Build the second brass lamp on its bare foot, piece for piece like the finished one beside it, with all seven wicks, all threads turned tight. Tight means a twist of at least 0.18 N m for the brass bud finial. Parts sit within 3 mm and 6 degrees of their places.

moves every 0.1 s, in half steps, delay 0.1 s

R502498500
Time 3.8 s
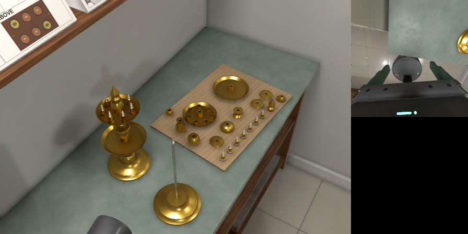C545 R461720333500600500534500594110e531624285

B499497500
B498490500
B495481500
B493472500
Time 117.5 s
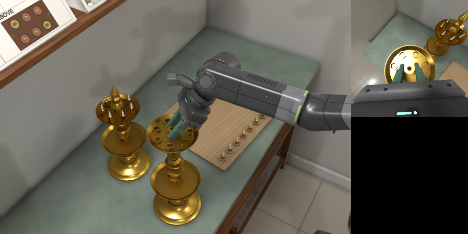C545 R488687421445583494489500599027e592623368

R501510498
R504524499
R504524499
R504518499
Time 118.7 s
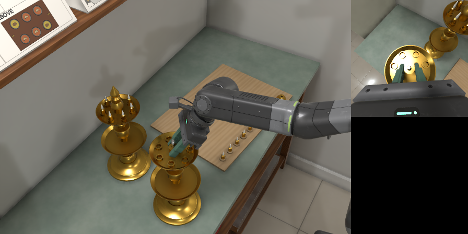C545 R488707421445583494489500599027e588624370

hold
hold
hold
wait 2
R523486500
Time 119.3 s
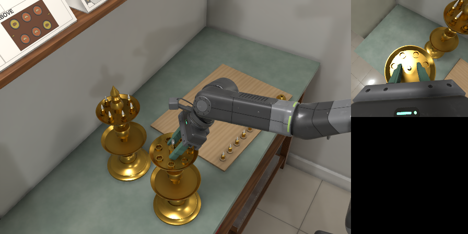C545 R487707421445583494489500599039e588624370

R545470505
R560460516
R567462528500504500500
R568468547500508500500
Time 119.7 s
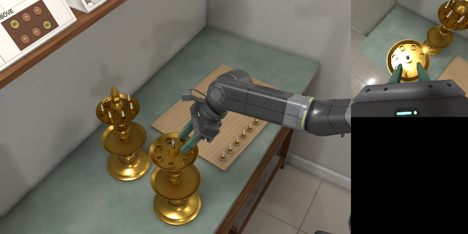C545 R497700424444583494490500599039e594623368

R564474564500510500503
R563478577500510500500
R566480582500512500500
R569482584501514498500
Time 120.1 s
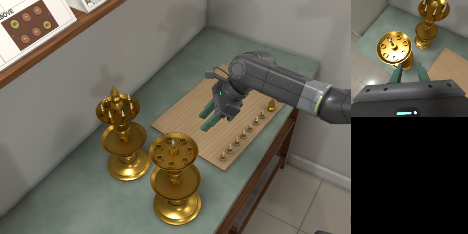C545 R512695439444582498497500600039e600622368

R569488584501514498500
R569500584500514500500
R569512584500512500500
R568526582500512500500
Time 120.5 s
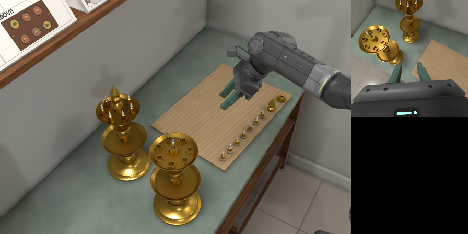C545 R528693458444583504508500600042e600623373

R565536578502512500504
R563544575502512500500
R560550573500512500500
R560554573500512500500
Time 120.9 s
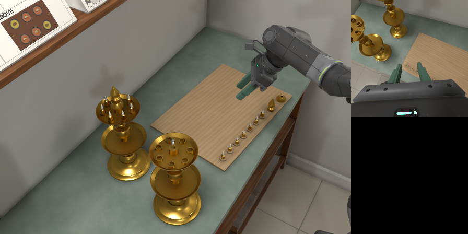C545 R542702476444583509516500599042e599625383

R560554571502512500505
R559554570501512498500
R560554571501512498500
R560554571500512500500
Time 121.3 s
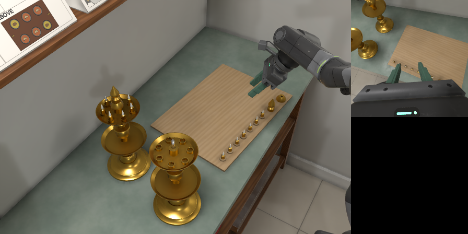C545 R556715492446583514525500597047e599629397

R560554571500512500500
R560554571502512500503
R562554571502512500500
R561554569502512500500
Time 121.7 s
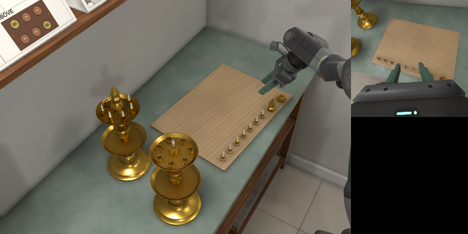C545 R569727509447583518534500594050e601636412

R559554570502512500500
R560554571500512500500
R560554573500512500500
R560554571502512500500
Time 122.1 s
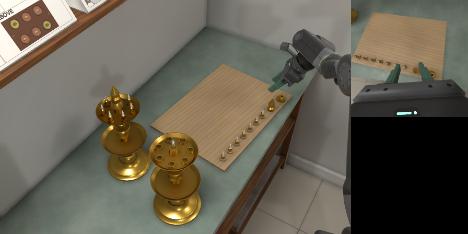C545 R583740525449583523542501591050e605646427

R559552568502512500500
R550546557500510500500
R539540546500508500500
R524536529
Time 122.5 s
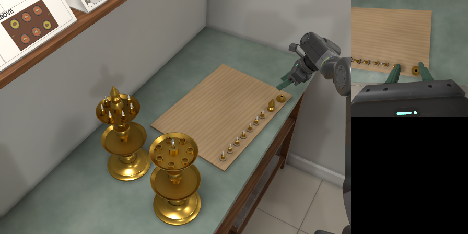C545 R595751540451583527549501587050e610659440

R514534513502502500500
R505520503502502500500
hold
R500498498
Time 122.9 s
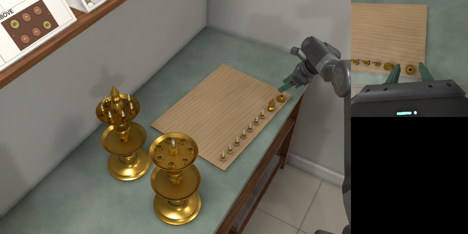C545 R597757543451583528550500587050e612665444

hold
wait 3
R497498497
hold
hold
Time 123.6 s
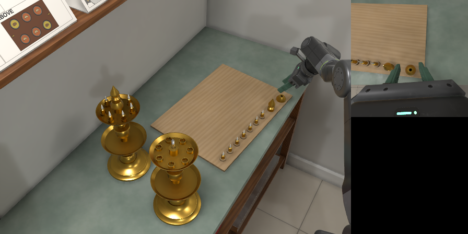C545 R597757543451583528550500586050e612665444

hold
R500522498
R500546498
R500558500
R502554500
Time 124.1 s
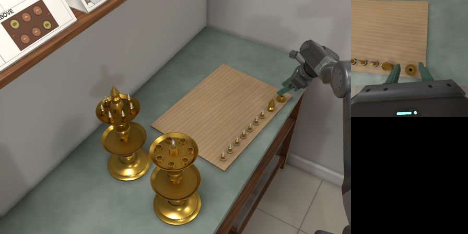C545 R597763543452583528550500586050e612667446

R501542498
R500524498
R499510496
hold
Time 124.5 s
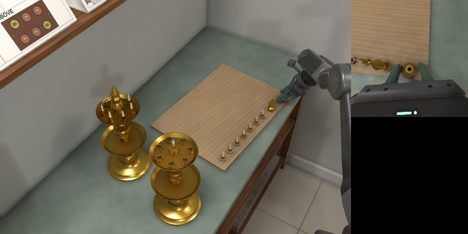C545 R597772543451583528550500586050e612672449

hold
R500498500500500500460
R500498500500500500460
R500498498500500500460
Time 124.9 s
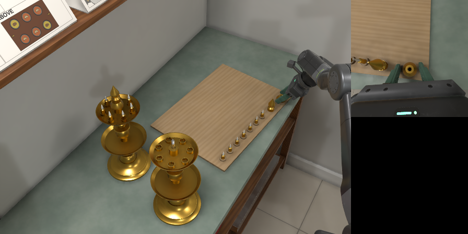C545 R597773543451583528550500586050e612672449

hold
hold
R501500498500500500462
hold
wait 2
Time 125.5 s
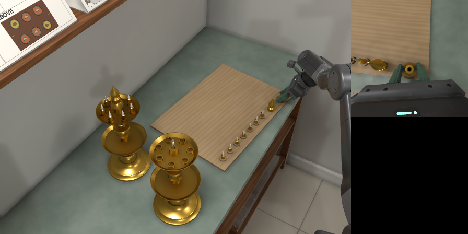C545 R597773543451583528550501586038e612672449

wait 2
R500480498
R500458498
R499434496
R496422493
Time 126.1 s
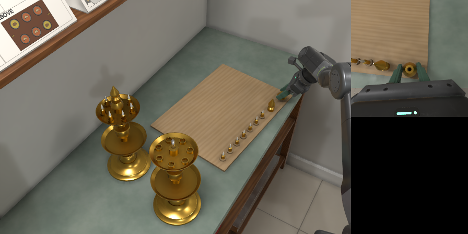C545 R597767543452583528550500586038e612670447

R485422481500496500500
R471432468500492500500
R457446453500490500500
R447454439500486500500
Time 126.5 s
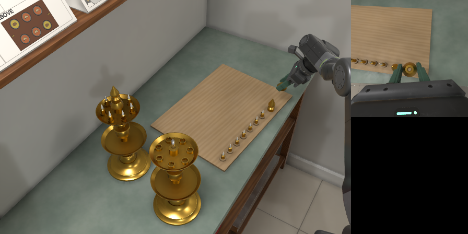C545 R594753539451583526548500588038e610660441

R439456431500484500500
R436454428500484500500
R433452424500482500500
R433452424500482500500
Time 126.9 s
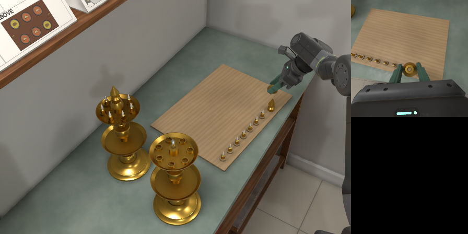C545 R579742523448583520536500593038e605649430

R433454424500484500500
R435454424498484500500
R435452424498482500500
R436454426500482502500
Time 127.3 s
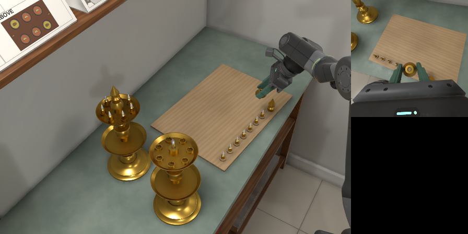C545 R565733508446583514526500597038e600640417

R436454426500482502500
R435452424500482500500
R433452424500484500500
R435454424498484500500
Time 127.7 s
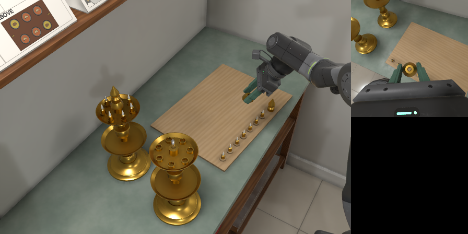C545 R549722490445583506511500599038e596633404

R436454426500482500500
R436454426500482500500
R435452424498484500500
R435452424499484502500
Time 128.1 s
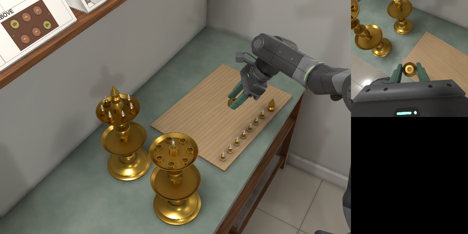C545 R534712473445583499498500600038e594628393

R437452423500482502500
R437454425500482500500
R435452424500482500500
R435454424500484500500
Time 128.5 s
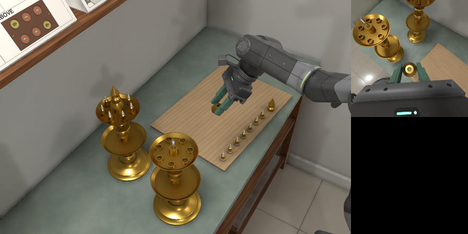C545 R521703459445583492486500599038e593626383

R437454423500484502500
R437452425499482502500
R437452425498482500500
R436454426500484500500
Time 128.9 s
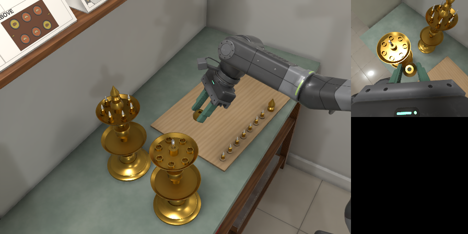C545 R507693442446583485473500596038e592625377

R440460429500486502500
R446470435500488502500
R456484447
R465500459498498500500
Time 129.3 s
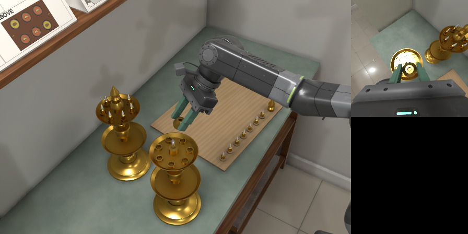C545 R491684425448583479462500593038e589624373

R479514474
R491524488
R499516494
hold
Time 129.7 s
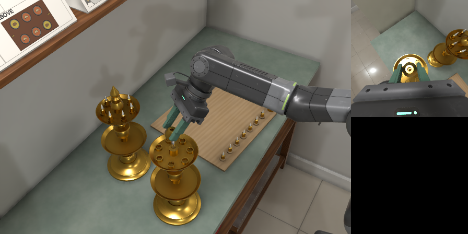C545 R487688421448583478462500593038e587625372

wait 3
R504498499
hold
hold
R502498500
hold
hold
R502512500
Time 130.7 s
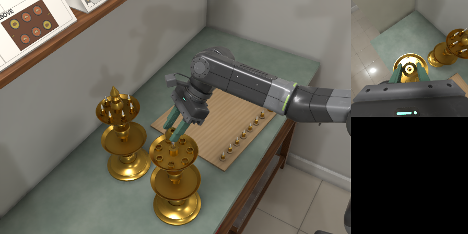C545 R487688421448583479462500593038e587625372

R502524500
R502524500
R503518497
R503516497
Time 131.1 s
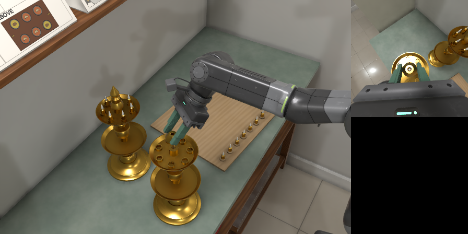C545 R487693421448583479462500593038e587625373

R501518498
R502520500
R502520500
R503518497
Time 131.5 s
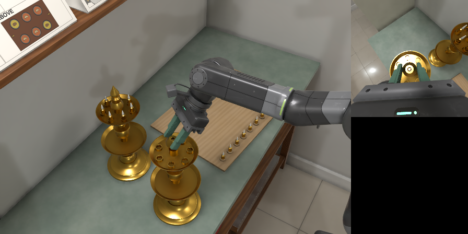C545 R487697421448583479462500593038e586625373

R501518498502500500514
R502510500
R502502500500500500500
hold
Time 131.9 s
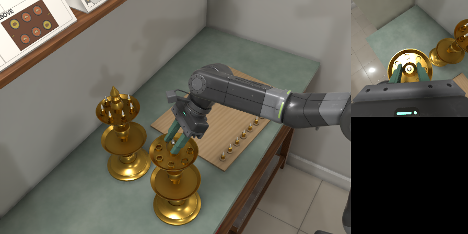C545 R487701421449583479462500593038e585626374

hold
hold
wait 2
R520486505
R538474513
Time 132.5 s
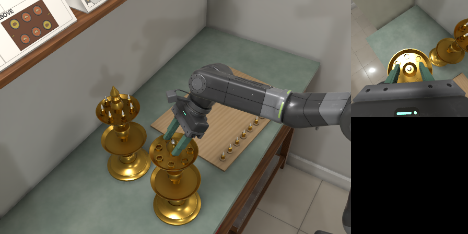C545 R487701421448583479462500593052e585626374

R549470523
R549478531501500498500
R542496543503500495500
R534516553502500493497
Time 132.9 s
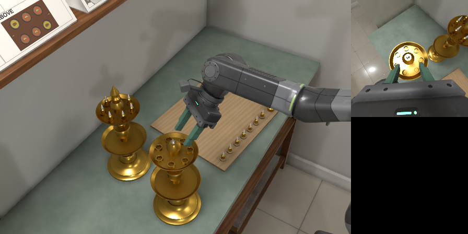C545 R497696426449583479462500593052e590624373

R531534566504500491500
R534544578505502488500
R538548583505502488500
R542548582505502488500
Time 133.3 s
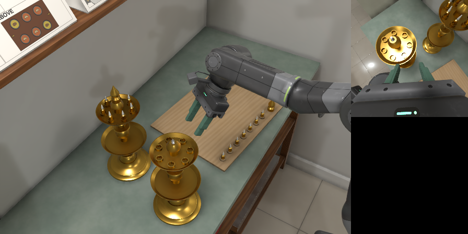C545 R504702441455587482463500593052e587626380

R548548581505502488494
R551548578505500488492
R556548574507500486500
R560548571507502486500
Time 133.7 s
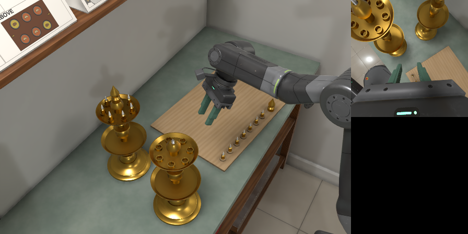C545 R514713459462591485463500593041e582631392

R565546568505502488500
R570546565505502488494
R572546562507502486500
R572544562507500486500
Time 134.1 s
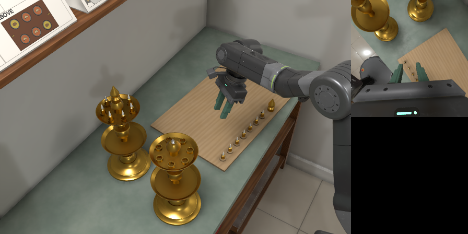C545 R529725475471595488464501593035e581636402

R572544562507500488500
R572546562507502488496
R571546560505502486500
R572544562505500486500
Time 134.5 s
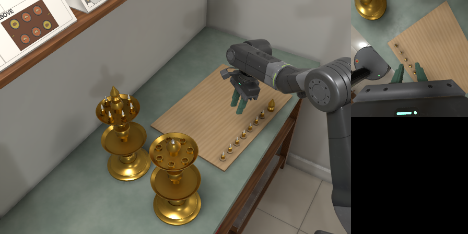C545 R543734488480598492465500594031e582641412

R572544564507500486500
R572544562507502486495
R569544561505502488500
R567542559505502488500
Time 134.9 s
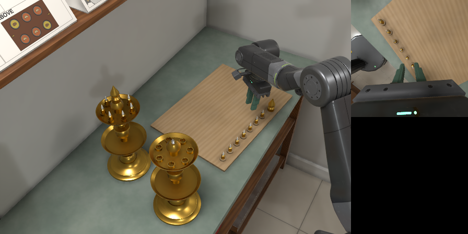C545 R561745504491600496465500594026e584649423

R558538549505500488500
R544532536504500491500
R528532522
R513530511503500497500
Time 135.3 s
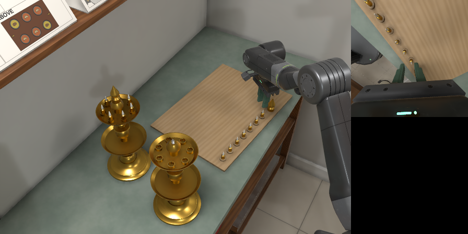C545 R572754515498600499466501594026e586657433

R505518503
R501504498
hold
hold
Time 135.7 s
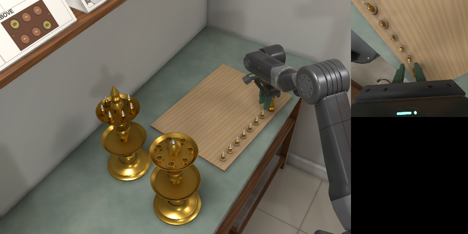C545 R575759517500600500466500594026e586659435

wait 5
R499516496
R499536496
R501546498
R501544498
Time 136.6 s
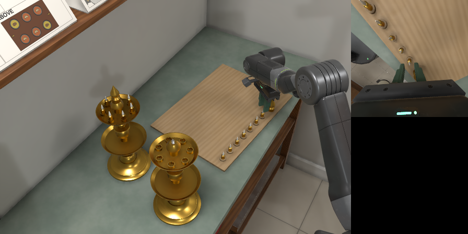C545 R575763517500600500466500594026e585660436

R501532498
R501520498
R501508498
hold
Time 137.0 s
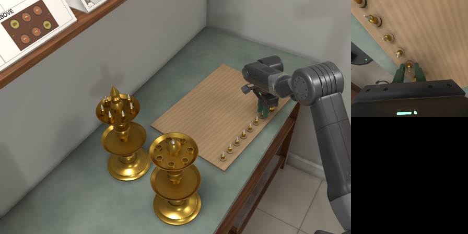C545 R575771517500600500466500594026e584664439

hold
R501498498500500500474
hold
hold
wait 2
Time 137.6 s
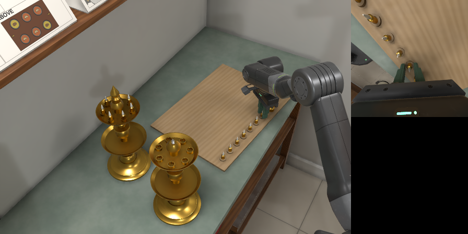C545 R575771517500600500466500594012e584664439

hold
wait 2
R500478498
R500458498
R496446493
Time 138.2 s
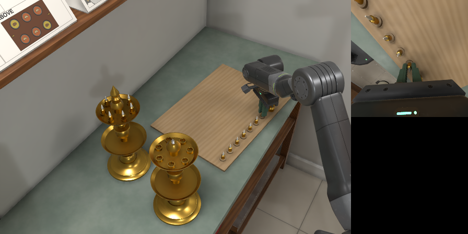C545 R575768517500600500466500594012e584663438

R491444488
R478448477
R462458464
R446456452
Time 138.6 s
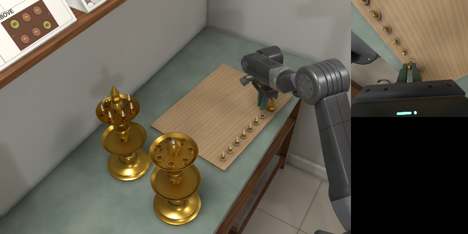C545 R571757514500600500466500594012e584657433

R438450442
R433446439
R433446439
R433448439
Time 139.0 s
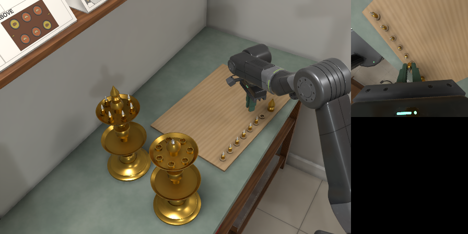C545 R557746502501600500466500594012e580649422

R432448437
R432446437
R432446437
R433448439
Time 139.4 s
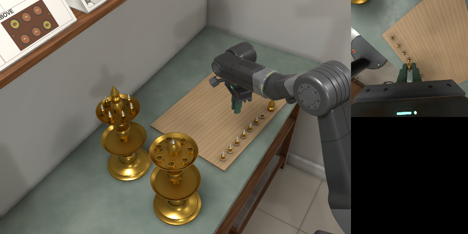C545 R541735488501600500466500594012e576642410

R433448439
R433446439
R432446437
R430446437
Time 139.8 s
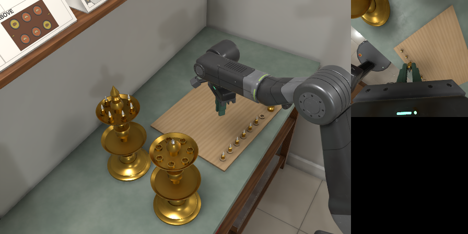C545 R528725476501600500466500594012e573638401

R432448437
R433448439
R433446439
R432446437
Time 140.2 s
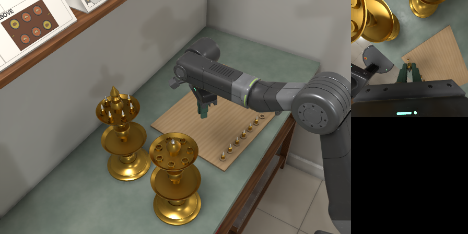C545 R512713463501600500466500594012e569636393

R432448437
R433448439
R435448438
R438452433
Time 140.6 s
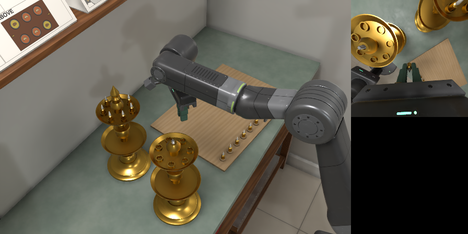C545 R494700448501600500466500594012e564637387

R442460428
R456472425
R469482421
R480492422
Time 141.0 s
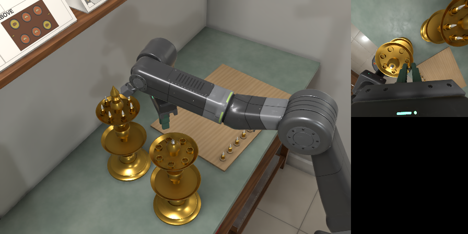C545 R483693434501600500466500594012e559638381

R487500427
R491512442
R496524460
R498532478
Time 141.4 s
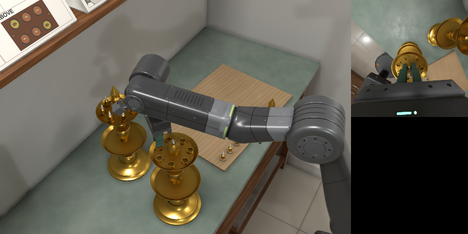C545 R480694418501600500466500594012e561635374

R502532491
R501520498
hold
R502498500
